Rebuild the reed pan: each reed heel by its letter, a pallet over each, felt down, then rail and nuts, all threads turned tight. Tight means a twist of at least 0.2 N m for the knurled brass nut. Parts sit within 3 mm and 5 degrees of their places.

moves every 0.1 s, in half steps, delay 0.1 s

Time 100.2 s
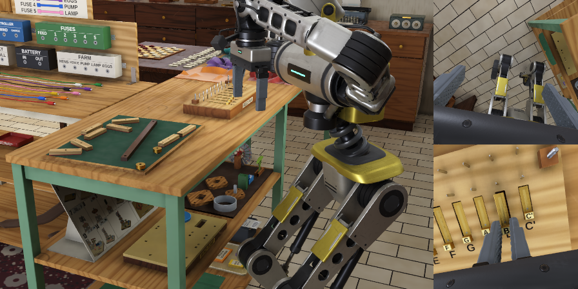C520 R526637791482598508541500591013e579581729 L519586546500600500463500593110e566550495

R498518500
R500514500e500512500
R500510500e500510500
R500506500e502508498
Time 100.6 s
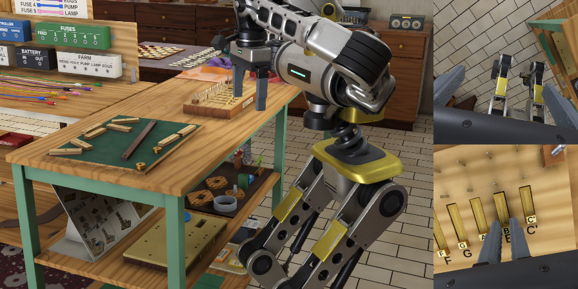C520 R525641792482598508541500591013e579584730 L519586546500600500463500593110e566551495

R500506500
R500506500
R500504500
hold
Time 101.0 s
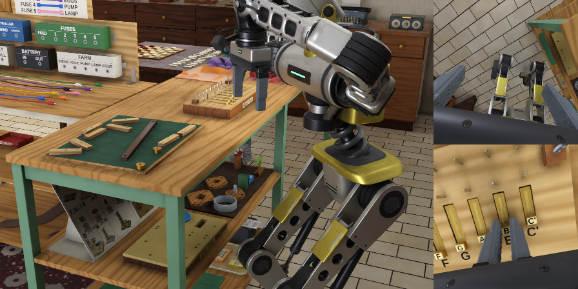C520 R525642792482598508541500591013e579585730 L519586546500600500463500593110e566551495

hold
R500502500500500500510
R500502500500500500509
hold
hold
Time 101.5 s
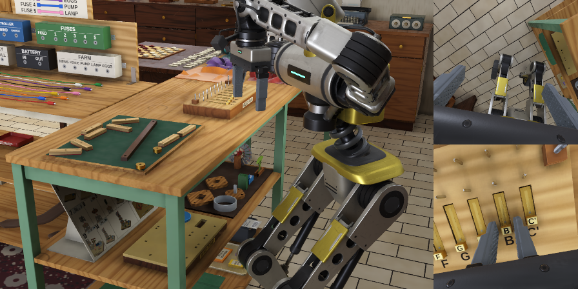C520 R525642792481598508541500591022e579585729 L519586546500600500463500593110e566551495

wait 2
R500492498500498500500
R496478496500496500500
R486456486500490498500
R471440473500478498500
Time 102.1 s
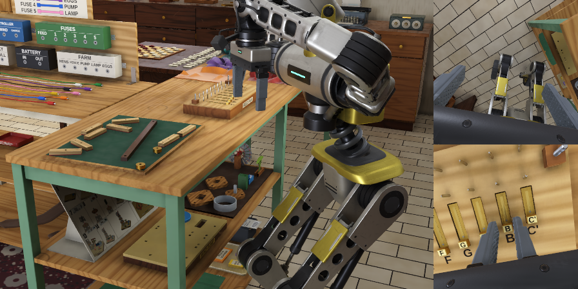C520 R524637790482598508537500593022e579582729 L519586546500600500463500593110e566551495

R449446452500460498500
R430462434498444498500
R414482419498432496500e474498509
R407496411500424496500e460506515
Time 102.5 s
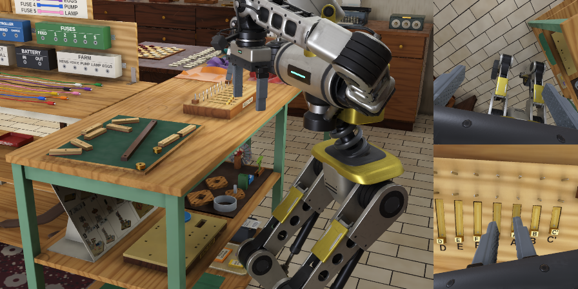C520 R510629777482598500500500600022e575578731 L519586546500600500463500593110e566551495

R403500407500420496500e452506515
R403500407500420496500e442504516
R403500407500422496500
R405502407502422498503
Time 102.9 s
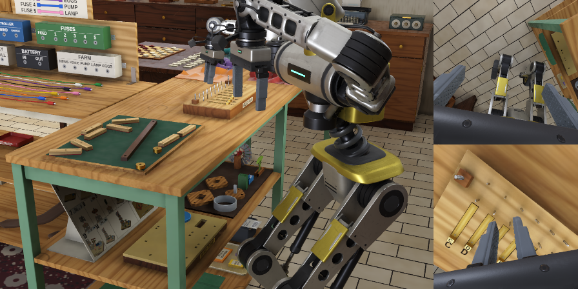C520 R489629757488599492443500582022e562579734 L519586546500600500463500593110e566550495

R405500407502422498500
R405500409502422498505e404508505
R403500409502422498500
R403500409502422500505
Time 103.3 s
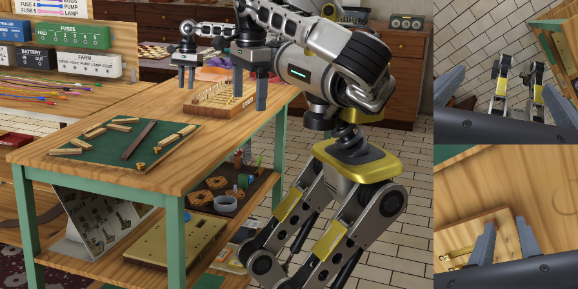C520 R469629737496599489407500537030e542580735 L519586546500600500463500593110e566550495

R405502411504420500500
R403500411504420500500
R403500411504422500500
R403502411504422502500
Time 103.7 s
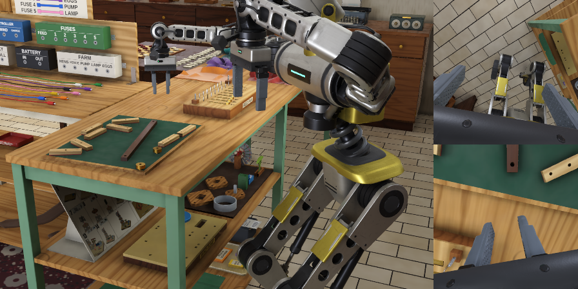C520 R448629718503600491402501478035e518582728 L519586546500600500463500593110e566550495

R403504411504422504500
R403508411502422504500
R407520417502426504500e405504417 Le500500500
R416534424502432504500e415502414
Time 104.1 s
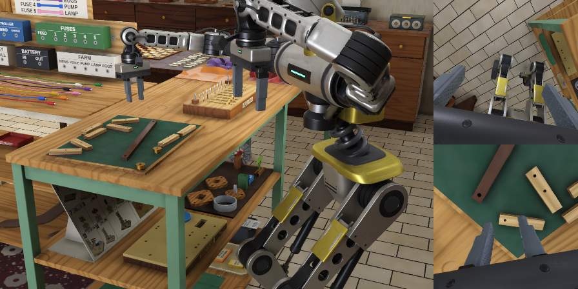C520 R430630701505600494425500434035e500584717 L519586546500600500463500593110e566550495

R434542442502446504500
R453544459502462504500
R473532481502480502500
R488516492
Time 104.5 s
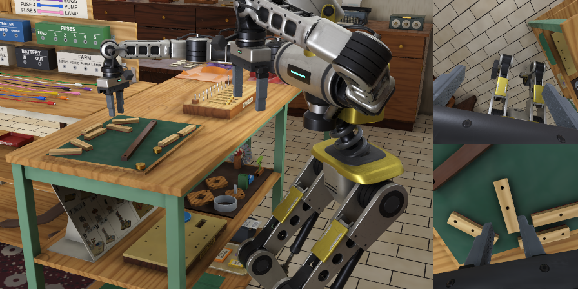C520 R417639689505600498454500411035e486586699 L519586546500600500463500593110e566550495

R496506500500498502500
hold
hold
hold
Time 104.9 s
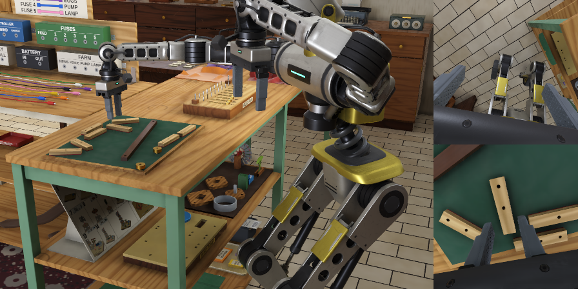C520 R416640689504600498455500411035e485586699 L519586546500600500463500593110e566550495

R500504500
R500508500
R500518500500502500500
R500528500
R500534500
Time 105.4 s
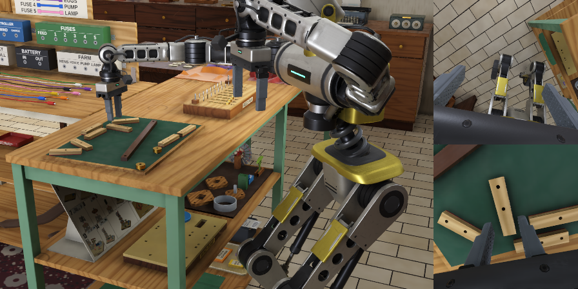C520 R416642689504600498455500411035e486587699 L519586546500600500463500593110e566550495

R500532500
R500522500
R500512500
R500504500
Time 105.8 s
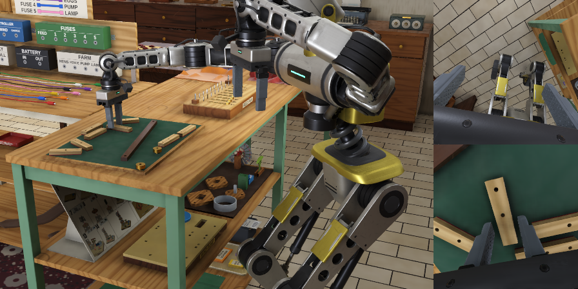C520 R417649689505600498454500411035e485590699 L519586546500600500463500593110e566550495

hold
R500500500500500500465
hold
hold
